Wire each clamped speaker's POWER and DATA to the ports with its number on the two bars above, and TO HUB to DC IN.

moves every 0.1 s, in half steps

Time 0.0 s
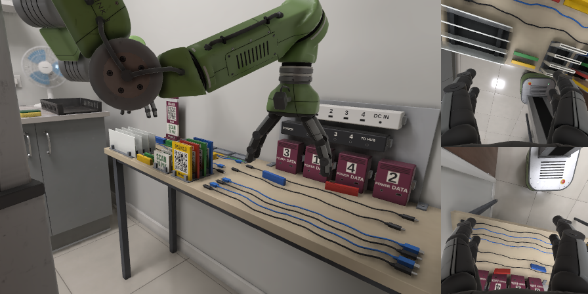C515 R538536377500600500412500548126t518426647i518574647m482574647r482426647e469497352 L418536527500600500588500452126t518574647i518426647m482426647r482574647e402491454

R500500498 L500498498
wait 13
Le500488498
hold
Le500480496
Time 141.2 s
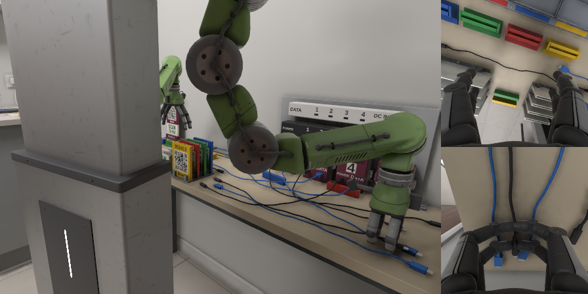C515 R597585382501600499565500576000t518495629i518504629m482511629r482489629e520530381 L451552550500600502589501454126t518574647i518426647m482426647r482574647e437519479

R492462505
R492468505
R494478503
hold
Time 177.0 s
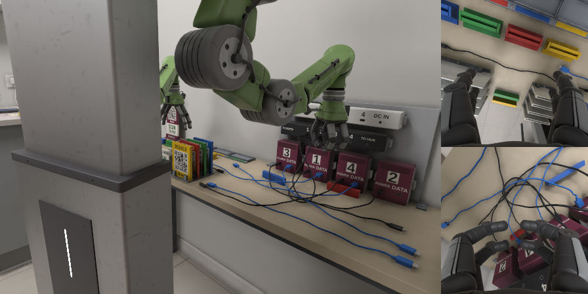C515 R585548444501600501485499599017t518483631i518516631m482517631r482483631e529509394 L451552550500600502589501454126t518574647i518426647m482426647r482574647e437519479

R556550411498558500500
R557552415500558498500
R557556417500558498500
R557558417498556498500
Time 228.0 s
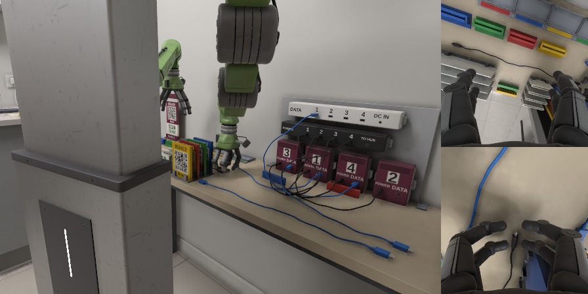C515 R511584491498600501443499418022t518481631i518519630m482519631r482482630e514503415 L451536550500600502589501454126t518574647i518426647m482426647r482574647e437502479

R496514502
R498514500
R500512498
R500510498
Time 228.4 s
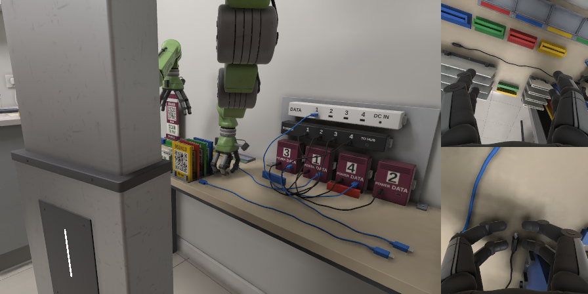C515 R510587491498600501443499418022t518481631i518519630m482519631r482482630e513503416 L451536550500600502589501454126t518574647i518426647m482426647r482574647e437502479

R502508498
hold
hold
hold
Rt500504500i500496500m500495500r500505500
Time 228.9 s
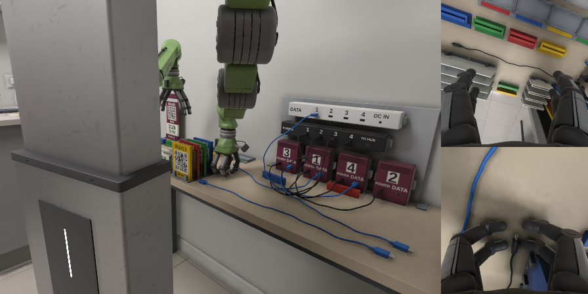C515 R510588491498600501443500418021t518482630i518519630m482518631r482482630e513504416 L451536550500600502589501454126t518574647i518426647m482426647r482574647e437502479

hold
Ri500496500m500495500
Rt500503501i500496501m500495500r500505500
Ri500496501m500495500r500505500
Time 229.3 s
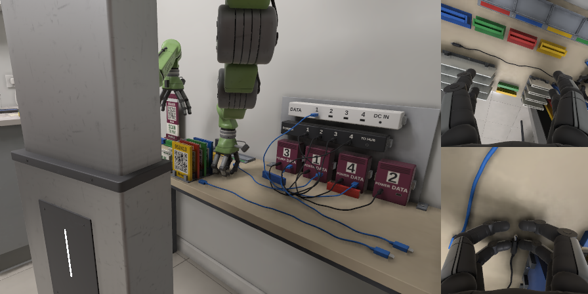C515 R511588491498600501443499418011t518487630i518514630m482513631r482487631e513504416 L451536550500600502589501454126t518574647i518426647m482426647r482574647e437502479

Rt500503501i500496501m500499500r500499500
R500502498t500503500i500495500m500500499
Rt500504500i500495500r500499499
Rt500504500i500495500
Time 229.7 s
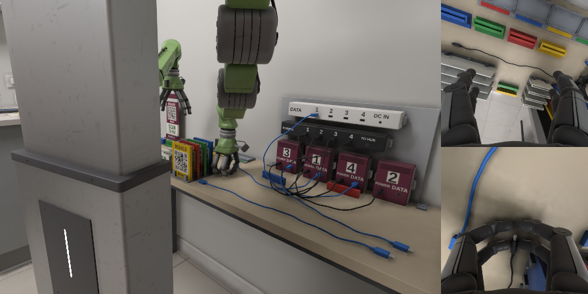C515 R510588492498600501443500418001t518491630i518508630m482513631r482486631e513504417 L451536550500600502589501454126t518574647i518426647m482426647r482574647e437502479

Ri500495500
Rt500503500
Rt500503500
Rt500501500i500500501
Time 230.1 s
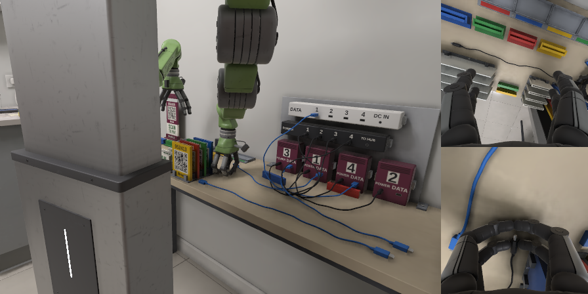C515 R510588492498600501443500418000t518493630i518506630m482513631r482486630e513504417 L451536550500600502589501454126t518574647i518426647m482426647r482574647e437502479

Rt500506495i500488492m500488493r500512493
Rt500513489i500478482m500477484r500523484
Rt500519484i500471473m500471476r500529476
Rt500518485i500472475m500472478r500528478
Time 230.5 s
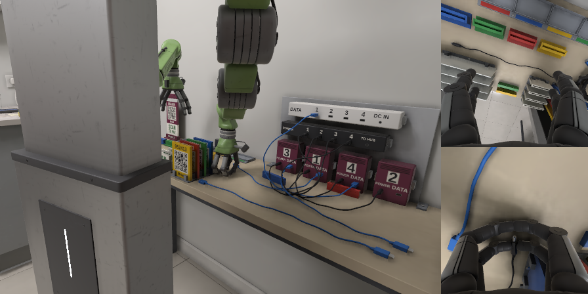C515 R510589491498600501443499418000t518494629i518504629m482510628r482489628e513504417 L451536550500600502589501454126t518574647i518426647m482426647r482574647e437502479

Ri500473476m500473479r500527479
hold
hold
R507488483
R513478467500498500500
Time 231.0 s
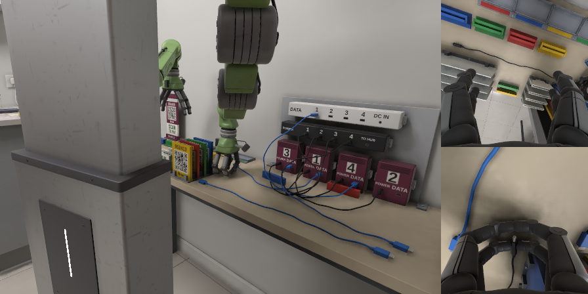C515 R511587490498600501443499418000t518494629i518504629m482510628r482489628e514504415 L451536551500600502589501454126t518574647i518426647m482426647r482574647e437502479

R518480450500494500500
R519486440500490500500
R514492457
R505498484
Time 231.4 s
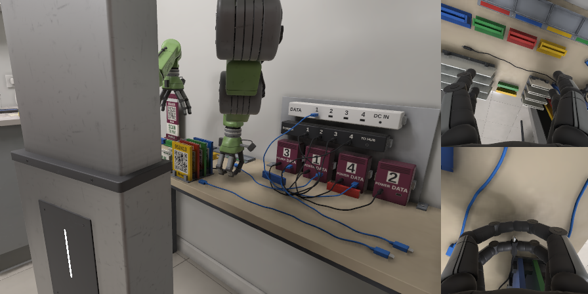C515 R514584480498600501447500415000t518494629i518504629m482510628r482489628e515505404 L451535550500600502589501454126t518574647i518426647m482426647r482574647e437502479

R500500498
Rt501516486i500474477m500474480r500527480
Rt501513490i500479482m500478485r500523485
Rt500509493i500484488m500483490r500518490
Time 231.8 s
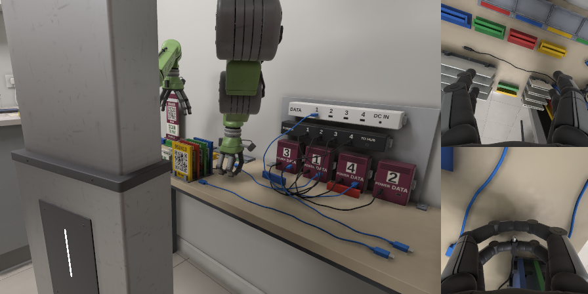C515 R514585481498600501447499415000t519494629i518504629m482510628r482488628e515505404 L451536551500600502589501454126t518574647i518426647m482426647r482574647e437502479

Rt500504496i500490492m500488494r500513494
R508498477500496500500t500500498i500496496m500493497r500507497
R518498452502490500500t500496500i500503500m500499500r500501499
R531500443502482500500t500496501m500499500r500501499
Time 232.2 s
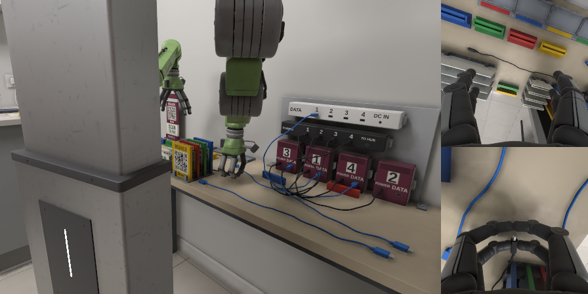C515 R516584476498600501450500413000t519491628i518504628m482510629r482487630e515506399 L451536550500600502589501454126t518574647i518426647m482426647r482574647e437502479

R542500448500474498500i500503501m500499500
R545506462500470498500t500505498i500493496m500491495r500510495
R546512476500474500500t500514491i500481486m500480486r500522486
R539514485500482500500t500520485i500474477m500472476r500529476
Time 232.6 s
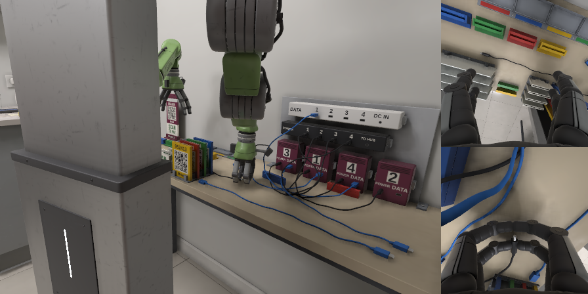C515 R527586467498600501470500405000t519493627i518504627m482510629r482488629e516506392 L451536550500600502589501454126t518574647i518426647m482426647r482574647e437502479

R527514490500490500500t500515489i500479482m500475480r500526480
R515510493t500510493i500483487m500480486r500521486
R506502495t500506496i500488492m500485491r500516491
Rt500502498i500494496m500490495r500510495
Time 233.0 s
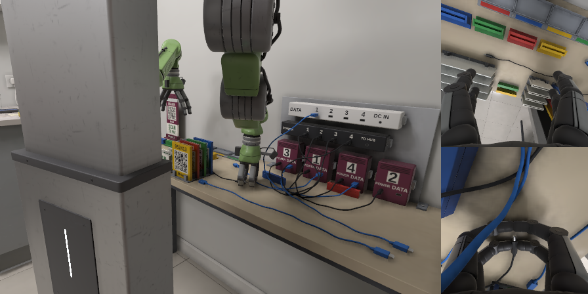C515 R529588466498600501472500404000t519493627i518504627m482510629r482488629e516507392 L451536550500600502589501454126t518574647i518426647m482426647r482574647e437502479

Rt500497501i500501500m500496498r500504498
Rt500495502i500504502m500499500r500501500
Ri500504502
Rt500501500i500499500m500496498r500504498
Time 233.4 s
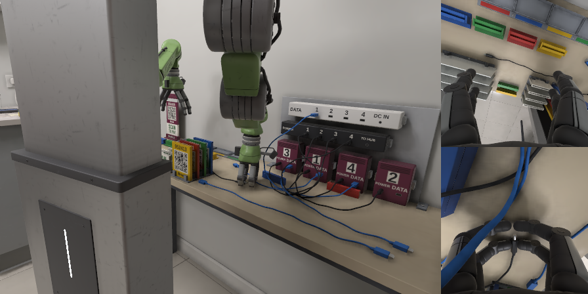C515 R529588466498600501472500404003t519488629i518507629m482511630r482487630e516507392 L451536550500600502589501454126t518574647i518426647m482426647r482574647e437502479

Rt500511493i500486490m500484489r500517489
Rt500518487i500476479m500474479r500526479
Rt499517487i500477479m500473477r500528477
Rt499512492i500481485m500477483r500523483
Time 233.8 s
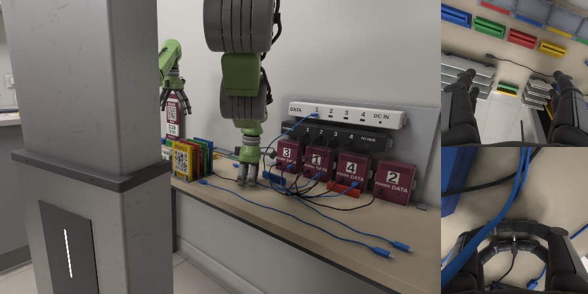C515 R529588466498600501472500404000t518493627i518504627m482510629r482489629e516507392 L451536550500600502589501454126t518574647i518426647m482426647r482574647e437502479

Rt500509493i500485488m500480486r500520486
Rt500498499i500499497m500491494r500509494
Rt500487503i500515503m500505501r500496501
Rt500483504i500521504m500509501r500492501
Rt500488504i500517505m500510502r500491502
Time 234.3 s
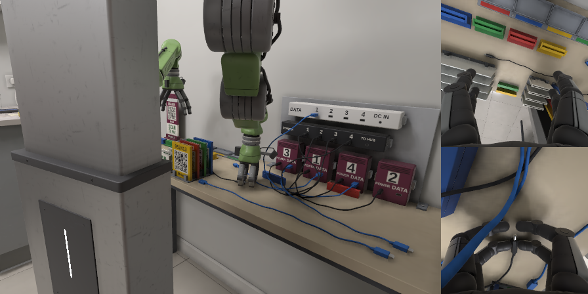C515 R529588466498600501472500404016t518482629i518514629m482514630r482486629e516507392 L451536550500600502589501454126t518574647i518426647m482426647r482574647e437502479

Rt500496501m500507501r500494501
Ri500502501m500502501r500498501
Rt500501500i500499500
Rt500501500m500499500
Rt500502500
Ri500499500
R500498498i500499500
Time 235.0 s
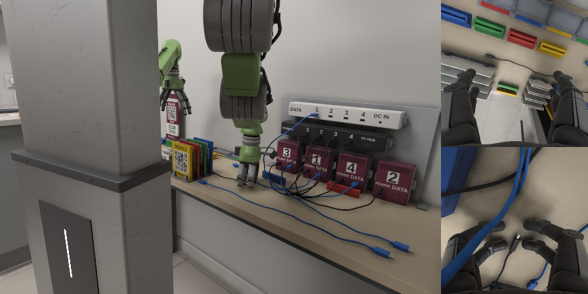C515 R529588466498600501472500404026t518480630i518521631m482519631r482480631e516507392 L451536550500600502589501454126t518574647i518426647m482426647r482574647e437502479

R500490498i500499500
R500480498i500499500
R500476496500510500500t500501500i500499500
R499474492500528500500
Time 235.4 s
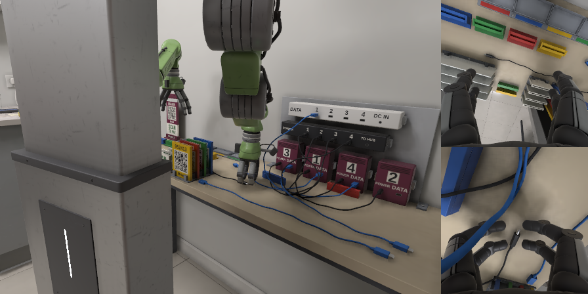C515 R529585466498600501472500404024t518480630i518520631m482519631r482480631e516506391 L451536550500600502589501454126t518574647i518426647m482426647r482574647e437502479

R497476492500548500500
R493480491500562500500
R491486491498568500500
R491492491498570500500
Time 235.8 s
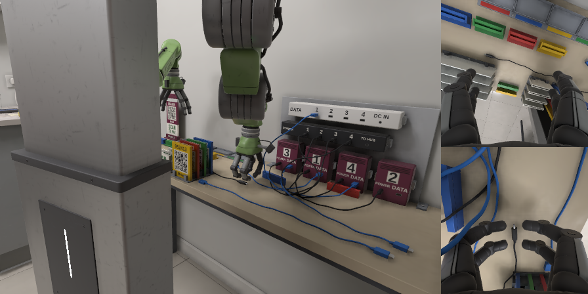C515 R528580465499600502433500426023t518481630i518520631m482519631r482480631e515506388 L451536550500600502589501454126t518574647i518426647m482426647r482574647e437502479

R489496491500572500500
R487498491500572500500
R488498495500572500500
R488498497500572500500
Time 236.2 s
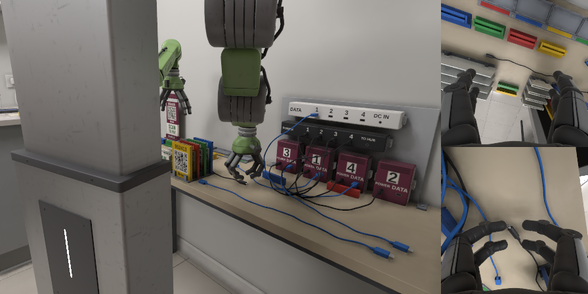C515 R526580463500600502404500470023t518481630i518520631m482519631r482480631e515507386 L451536550500600502589501454126t518574647i518426647m482426647r482574647e437502479

R488498497500572500500
R488498497500572500500
R486498501500572500500
R486498503500572500500
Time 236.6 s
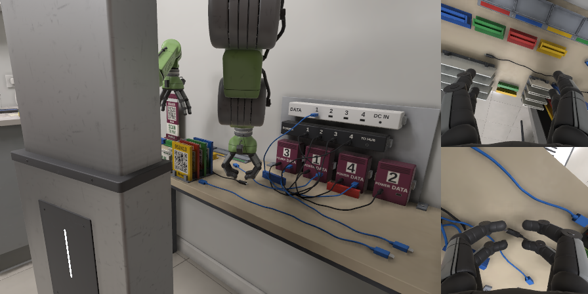C515 R523580464501600502403501524023t518481630i518520631m482519631r482480631e515509386 L451536550500600502589501454126t518574647i518426647m482426647r482574647e437502479

R488500503500570500500
R488502503500570502500e501500508
R488502505500572500500e501498510
R489502507500572500500
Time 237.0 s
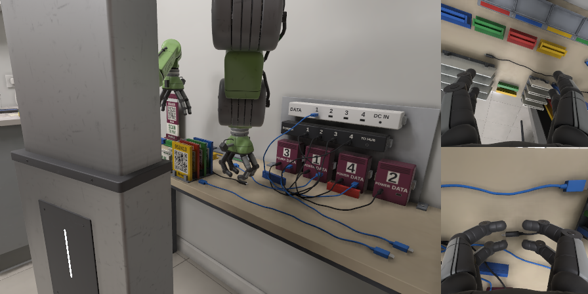C515 R520580465502600501428501570023t518481630i518520631m482519631r482480631e515509387 L451536550500600502589501454126t518574647i518426647m482426647r482574647e437502479

R491502509500572500500
R493502509502572500500
R493502509502572500500
R495502508500572500500
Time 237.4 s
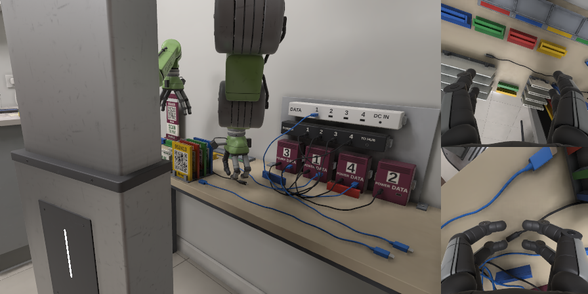C515 R518581467502600500474500597023t518481630i518520631m482519631r482480631e514510390 L451536550500600502589501454126t518574647i518426647m482426647r482574647e437502479

R497504510500566500500
R499506508500560500500
R500506504500548500500
R502504502502534500500
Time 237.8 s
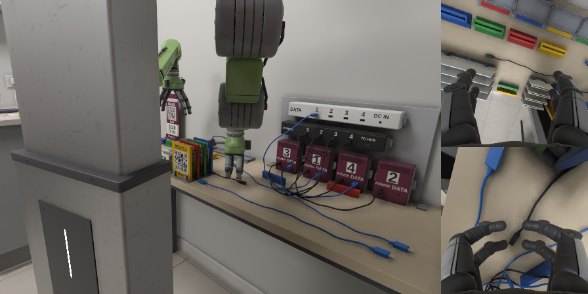C515 R518582469502600499519501598023t518481630i518520631m482519631r482480631e515511393 L451536550500600502589501454126t518574647i518426647m482426647r482574647e437502479

R500504500502520500500
R500502500
hold
hold
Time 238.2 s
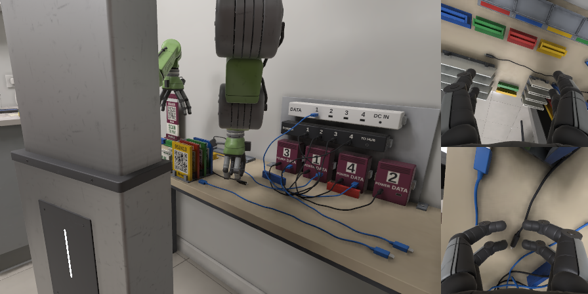C515 R518583470502600499527500596023t518481630i518520631m482519631r482480631e515512393 L451536550500600502589501454126t518574647i518426647m482426647r482574647e437502479

R500500498500500502500
R502500500500506502500
R504502500500512500500
R506502501500518500500
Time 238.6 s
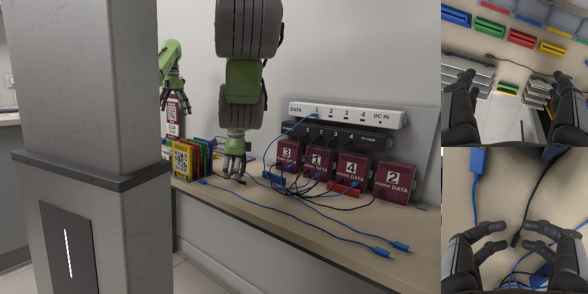C515 R518583470501600499532500595023t518481630i518520631m482519631r482480631e515512393 L451536550500600502589501454126t518574647i518426647m482426647r482574647e437502479

R508504501500520500500
R506504501500518500500
R504502502502516500500
R502504502
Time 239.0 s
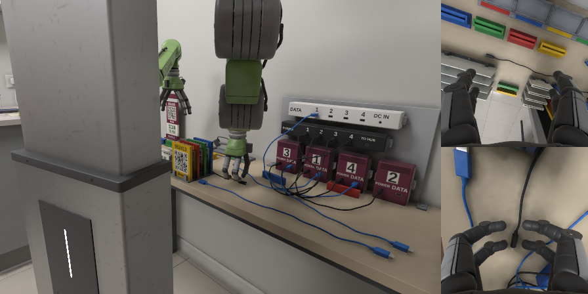C515 R520584471501600499545500589023t518481630i518520631m482519631r482480631e515512394 L451536550500600502589501454126t518574647i518426647m482426647r482574647e437502479

R502510500500502500500
R500514498
R500516496
R500514498
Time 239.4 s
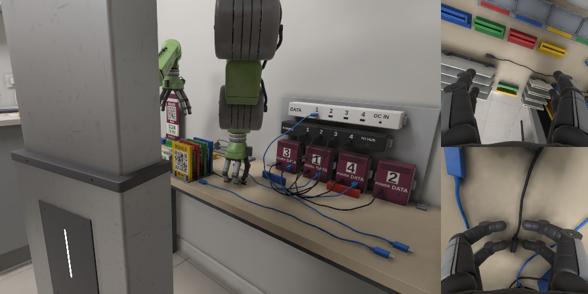C515 R520587471501600499545500589023t518481630i518520631m482519631r482480631e515513395 L451536550500600502589501454126t518574647i518426647m482426647r482574647e437502479

R500510498
hold
R500502496
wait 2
Rt500504500i500495500m500495500r500505500
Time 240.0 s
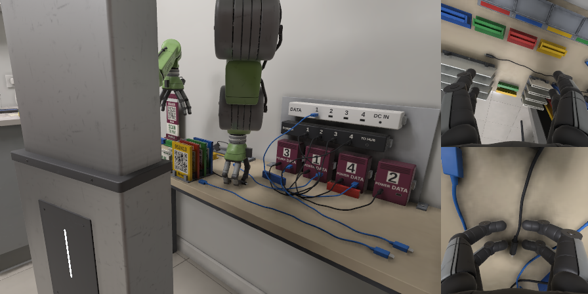C515 R520588471501600499545500589023t518481630i518519630m482519631r482481631e515513395 L451536550500600502589501454126t518574647i518426647m482426647r482574647e437502479

hold
Rt500504500m500495500r500505500
R502502498t500503500i500496500m500495500r500505500
Ri500496500m500495500r500505500
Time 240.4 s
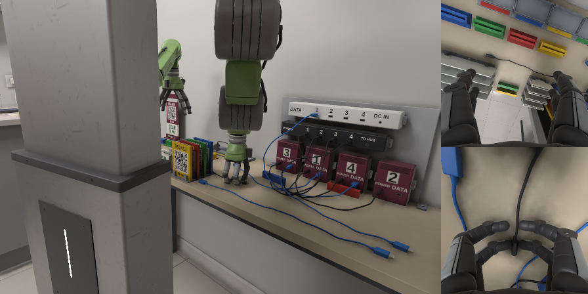C515 R520588471501600499545500589013t518485630i518514630m482514631r482486631e515513395 L451536550500600502589501454126t518574647i518426647m482426647r482574647e437502479

Rt500503501i500496501m500495500r500505500
Rt500503501i500496501m500501500r500499500
R500502496t500504500i500495500
Rt500504500i500495500m500501499r500500499
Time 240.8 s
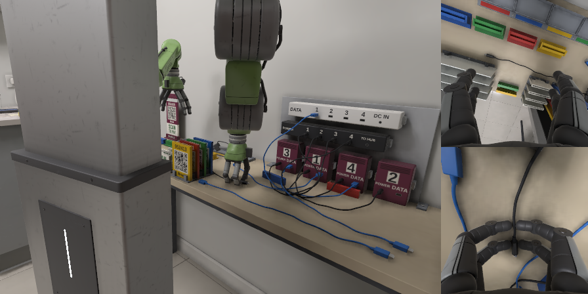C515 R520588471501600499545500589005t518489631i518510631m482513631r482486631e515513395 L451536550500600502589501454126t518574647i518426647m482426647r482574647e437502479

Rt500504500i500495500
Rt500504500i500495500
Rt500504500i500495500
Rt500502500i500499500
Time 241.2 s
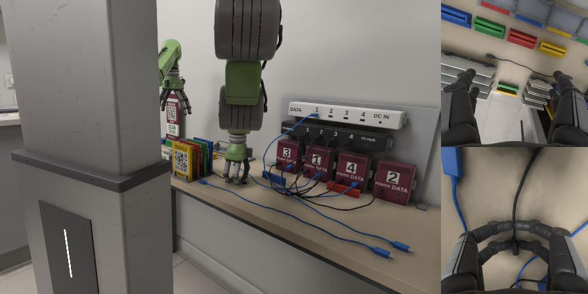C515 R520588471501600499545500589000t518492631i518508631m482513630r482486631e515513395 L451536550500600502589501454126t518574647i518426647m482426647r482574647e437502479

Rt500507494i500487491m500488493r500513493
Rt500515488i500476481m500477484r500524484
Rt500520482i500469472m500471476r500529476
Rt500518485i500472475m500472478r500528477
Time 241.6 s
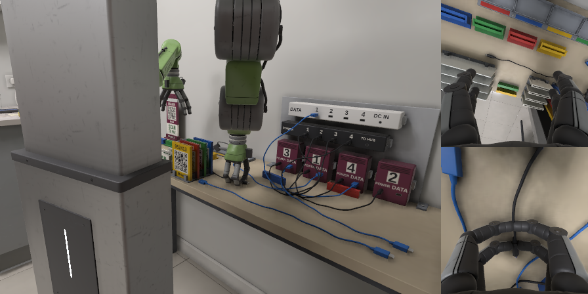C515 R520589471501600499545500589000t518495628i518504628m482511628r482490628e515513395 L451536550500600502589501454126t518574647i518426647m482426647r482574647e437502479

Rt500518486i500473477r500528478
Rm500472479r500528479
hold
hold
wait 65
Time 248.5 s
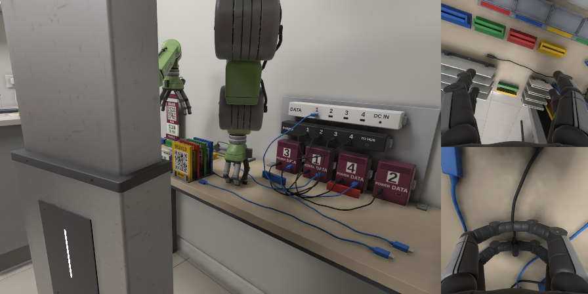C515 R520589471501600499545500589000t518495628i518504628m482510628r482490628e515513395 L451536550500600502589501454126t518574647i518426647m482426647r482574647e437502479

R500494498
R502470498
R508444497500496500500
R524420494500486500500
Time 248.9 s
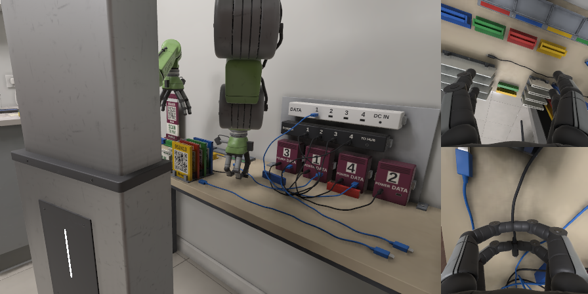C515 R521580471501600499543500590000t518495628i518504628m482510628r482490628e515512394 L451536550500600502589501454126t518574647i518426647m482426647r482574647e437502479

R541406490500476500500
R553402489500470500500
R559406489498468500500e509464507 Le500500502
R563408488498468500500e511460511
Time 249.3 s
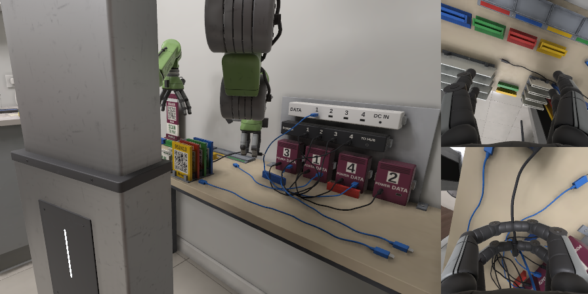C515 R530562469501600500525500597000t518495628i518504628m482510628r482490628e516507393 L451536550500600502589501454126t518574647i518426647m482426647r482574647e437502479

R565408488498468498500e513458515 Le500498500
R567408490500468498500e516454519 Le500500500
R569412488498468500500
R577416483498466500500
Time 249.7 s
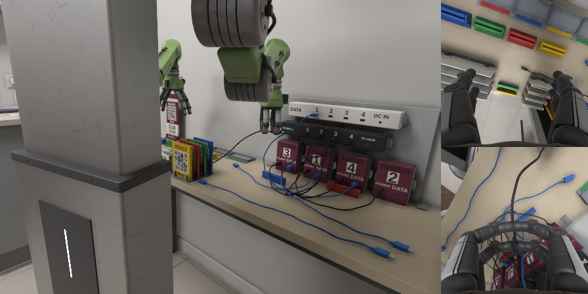C515 R547541467501600500499500600000t518495628i518504628m482510628r482490628e519497396 L451536550500600502589501454126t518574647i518426647m482426647r482574647e437502479

R580422479500466498500
R588436470500464498500
R591450462498464498500
R592472448498464498500
